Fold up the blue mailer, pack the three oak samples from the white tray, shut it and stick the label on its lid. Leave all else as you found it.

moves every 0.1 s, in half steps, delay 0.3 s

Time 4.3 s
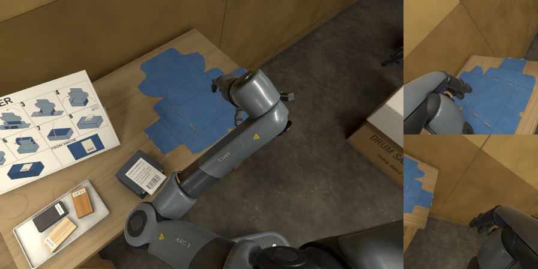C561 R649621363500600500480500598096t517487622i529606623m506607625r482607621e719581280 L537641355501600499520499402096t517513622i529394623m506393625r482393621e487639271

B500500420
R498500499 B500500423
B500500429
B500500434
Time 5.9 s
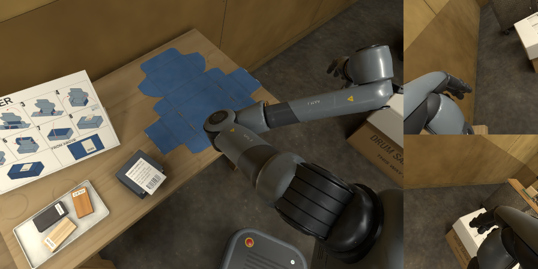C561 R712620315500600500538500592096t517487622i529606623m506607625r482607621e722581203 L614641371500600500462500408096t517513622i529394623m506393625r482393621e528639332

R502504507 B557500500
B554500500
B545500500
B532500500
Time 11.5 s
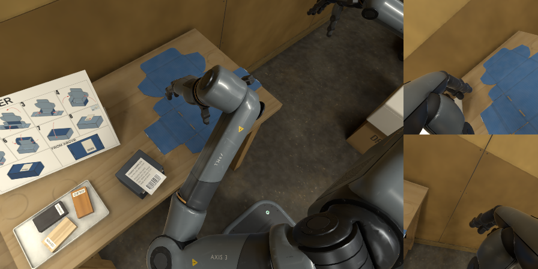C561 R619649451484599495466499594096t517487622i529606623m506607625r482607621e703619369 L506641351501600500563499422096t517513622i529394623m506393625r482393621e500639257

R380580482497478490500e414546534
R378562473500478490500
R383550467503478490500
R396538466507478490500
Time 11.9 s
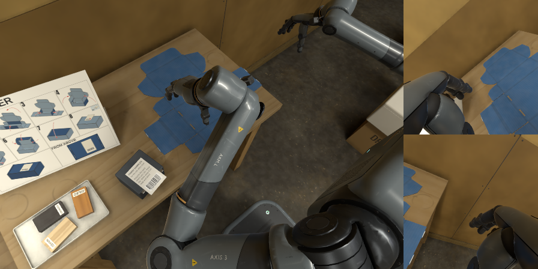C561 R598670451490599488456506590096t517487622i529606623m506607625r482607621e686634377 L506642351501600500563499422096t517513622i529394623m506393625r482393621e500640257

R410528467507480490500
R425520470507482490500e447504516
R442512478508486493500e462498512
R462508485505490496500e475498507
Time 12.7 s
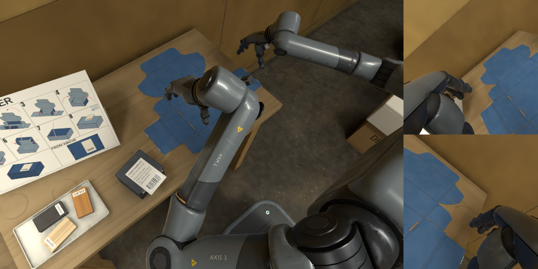C561 R564683440506600493436509576096t517487622i529606623m506607625r482607621e659640385 L506642351501600500563499422096t517513622i529394623m506393625r482393621e500639257

R500498500
hold
R500500500 L500500500
R493530510 L485530511498500499500
R482570521 L462570525497498498500
R474594528 L446596533497498498500
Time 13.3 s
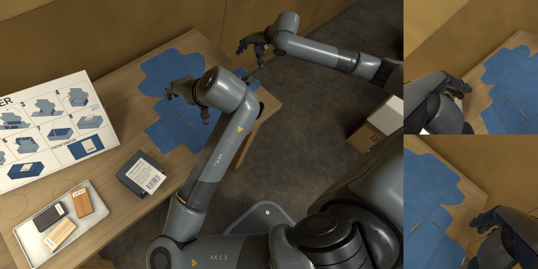C561 R564683440506600493435509576096t517487622i529606623m506607625r482607621e658640385 L506642351501600500563499422096t517513622i529394623m506393625r482393621e500639257

R470598530502500501500 L441602536497498498500
R482570521 L444600536498498496500
R494528508 L448598534498498496500
L449598532
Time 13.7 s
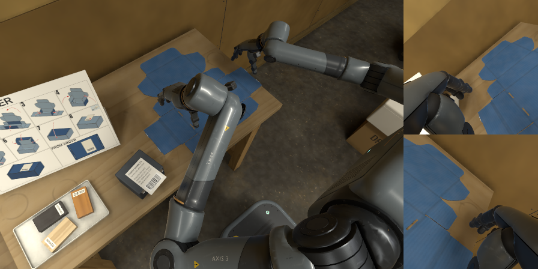C561 R560698444506600493435509576096t517487622i529606623m506607625r482607621e652643384 L498657356502600497564496423096t517513622i529394623m506393625r482393621e501642255

L448598534498498499500
L448598534498498499500
L450596538498500499500
L455592541
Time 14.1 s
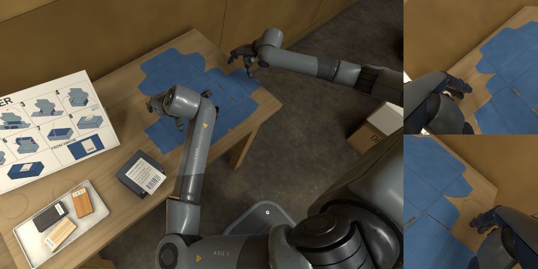C561 R558704446505600494435508576096t517487622i529606623m506607625r482607621e647645383 L486678363505600495564493424096t517513622i529394623m506393625r482393621e504645257

L462586542
L476560530e510502534
hold
hold
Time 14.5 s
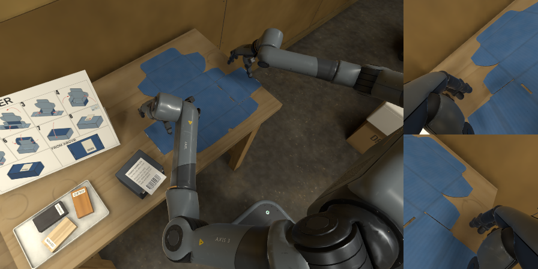C561 R558704446505600494435508576096t517487622i529606623m506607625r482607621e648645383 L476699371507600493564490424096t517513622i529394623m506393625r482393621e506647266

L498498499
hold
R500502500
R503518500 L503518500
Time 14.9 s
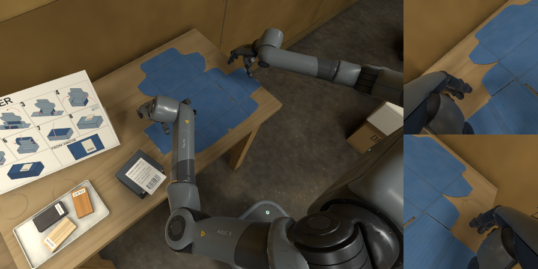C561 R558704446505600494435508576096t517487622i529606623m506607625r482607621e648645383 L474704373506600493564491424096t517513622i529394623m506393625r482393621e507647270

R507540498 L508542496
R508548496 L508552493
R505544496 L505546494
R502528497 L502528497
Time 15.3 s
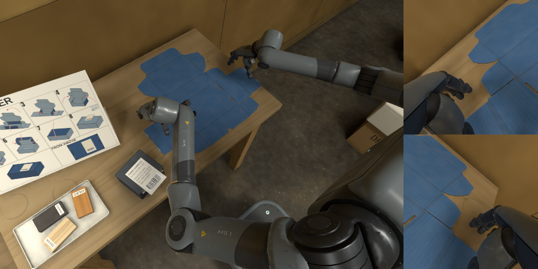C561 R559707446505600494435508576096t517487622i529606623m506607625r482607621e647645382 L475707373506600493564491424096t517513622i529394623m506393625r482393621e508648270

R501512498
hold
L499502502
hold
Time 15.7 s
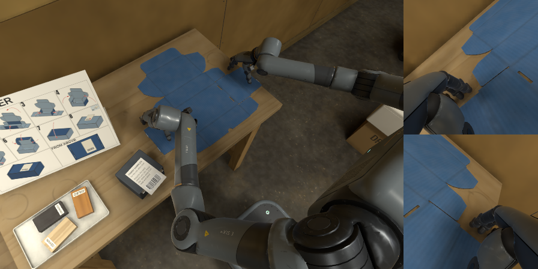C561 R559713446505600495435507576096t517487622i529606623m506607624r482607621e646647380 L476714372506600493564491424096t517513622i529394623m506393625r482393621e510650270

hold
hold
Rm500501501 L497502500
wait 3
L498506503
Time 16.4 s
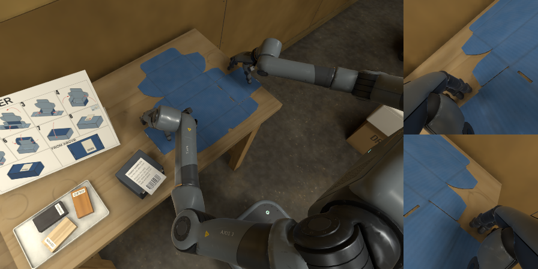C561 R559713446504600495435506576096t517487622i529606623m506607624r482607621e647648380 L476715372506600494564492424096t517513622i529394623m506393625r482393621e511650270

L498510503
hold
Lm500498500
hold
hold
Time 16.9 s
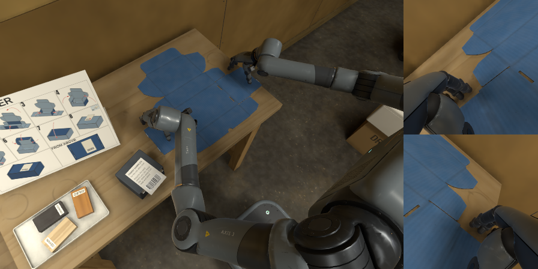C561 R559713446504600495435506576096t517487622i529606623m506607625r482607621e647648380 L475715372505600494564492424096t517513622i529394623m506394624r482393621e511650271

R510506490 L510506490
R519504477 L518506479m500497500
R525502469 L524506470
R531502464m500496501 L529504464m500503501
R538502458m500496501 L535504456m500505502
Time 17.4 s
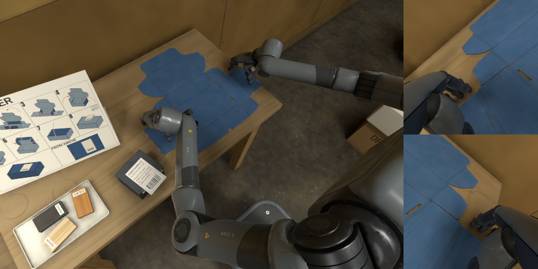C561 R560713445504600495435506576096t517487622i529606623m506611624r482607621e648648380 L476715371505600494564493424096t517513622i529394623m506390624r482393621e511651269

R540504455m500496501e554502487 L540504452e502506450
R545504449m500496500 L543506447m500505501e504506444
R548504444m500496500 L547506443m500505501e510506443
R550504442m500496500 L549506439m500505501e514506441
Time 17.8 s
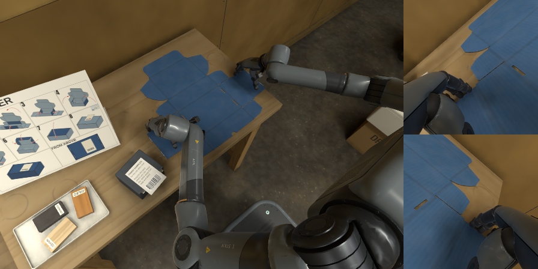C561 R567713436504600495435507576096t517487622i529606623m506609625r482607621e657650377 L483715363505600495564493424096t517513622i529393623m506390624r482393621e512653261

R550504442 L548506441m500505501e514504443
R546504447m500497501 L546508447m500505501e513502448
R543504452 L542508449
R538504458 L537506455
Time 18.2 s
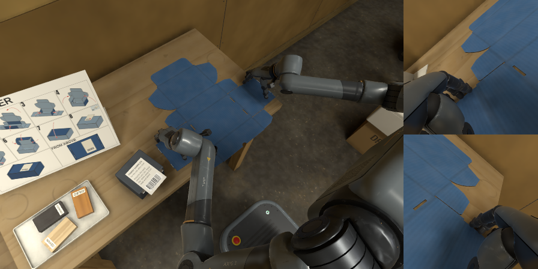C561 R577713425504600495435507576096t517487622i529606623m506607624r482607621e670650372 L492715352504600495564493424096t517513622i529394623m506392625r482393621e514654248

R531504464 L530506462m500505501
R518504479 L519508477
hold
R501504498
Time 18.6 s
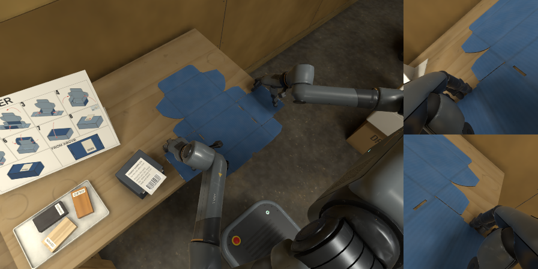C561 R585713415504600495435507576096t517487622i529606623m506607624r482607621e681650366 L501715342505600495564493424096t517513622i529394623m506392625r482393621e517655237

hold
R500500500m500498501 L501504498
R493482510497502500500 L499486504
R482464524495502504500 L503468510498502499500
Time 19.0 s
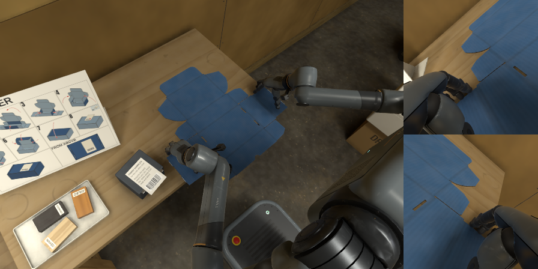C561 R586713413504600495435507576096t517487622i529606623m506606624r482607621e683649365 L502715341504600495564493424096t517513622i529394623m506393625r482393621e518655235

R472460539491504516500m500501500 L525466506500506500500m500499500
R466468547486508527500m500502499 L555480496503510500500m500497499
R462476552481510536500 L579492486504514501500m500497499
R459482557479512542500 L594498479505516504500e523506472
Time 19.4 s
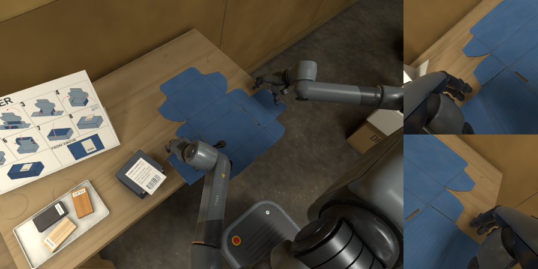C561 R584708417502600492436507576096t517487622i529606623m506605625r482607621e682648367 L503710342505600494564492423096t517513622i529394623m506397626r482393621e517654235

R458486558480514545500 L598502477505516504500m500499500e524506473
R458488558480514545500 L599504480506516502500
R458490558478512544500 L597504482506516502500
R460492558478512544500 L599502480504518501500
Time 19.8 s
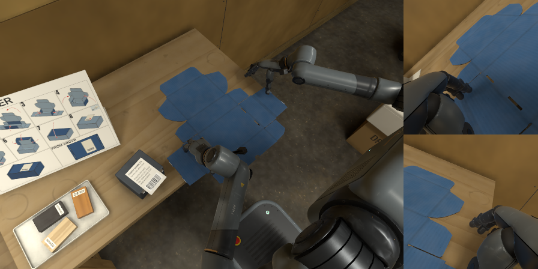C561 R574703428474594479440502580096t517487622i529606623m506607624r482607621e678648370 L520708339502600497555496417096t517513622i529394623m506393625r482393621e520655231

R461496553480512545500 L600502479504518501500
R465500548478512544500 L601504480506516502500
R469510539477510545500 L600504481505516504500e530512490
R475518531478506544500 L597502482505518504500
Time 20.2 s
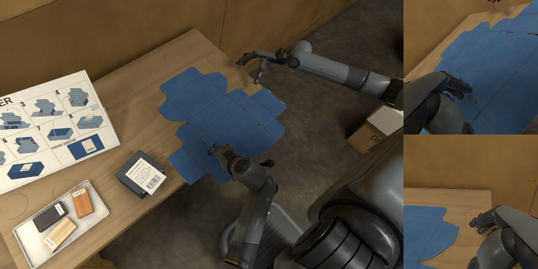C561 R564701440444576468448498585096t517487622i529606623m506607624r482607621e670649374 L541709335501600501544500410096t517513622i529394623m506393625r482393621e527657226

R479522522479504539500 L586504484504516501500
R481518519481502536500 L579504486504514501500
R483516510486502529500 L563502489503510500500
R488510499 L532502494
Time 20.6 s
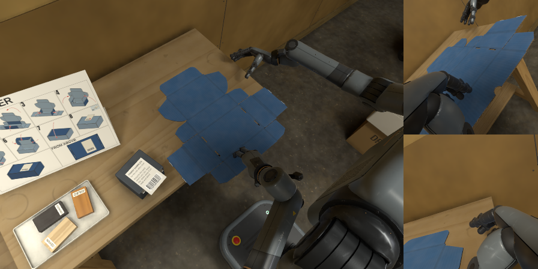C561 R557702448421548461454496589096t517487622i529606623m506607624r482607621e656652375 L563709331498600505532505406096t517513622i529394623m506393625r482393621e534660223

R497506498498500503500 L507502498500502500500
R503500500 L500500500
hold
hold
